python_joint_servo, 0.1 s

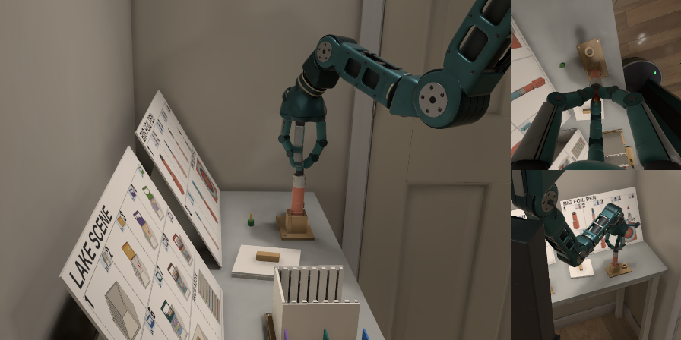R joints 18 20 86 8 -67 167, 542 -136 163, 1 0 -100, -99 11 -1, 9, tips 0 -12 152, 11 6 152, -11 6 152. Torso joints 830. Base. Camera -49 835 511, 56 -77 -31, -80 -60 3
arm.servo_j([0.317, 0.348, 1.502, 0.148, -1.162, 2.921])
arm.gripper.move(0.009)
arm.move_thumb(0.000, -0.012, 0.152)
arm.move_index(0.011, 0.006, 0.152)
arm.move_middle(-0.011, 0.006, 0.152)
torso.move(0.830)
base.move(0.000, 0.000, 0.000)

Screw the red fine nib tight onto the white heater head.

arm.servo_j([0.322, 0.350, 1.502, 0.170, -1.169, 2.889])
arm.gripper.move(0.007)
arm.move_thumb(0.000, -0.013, 0.153)
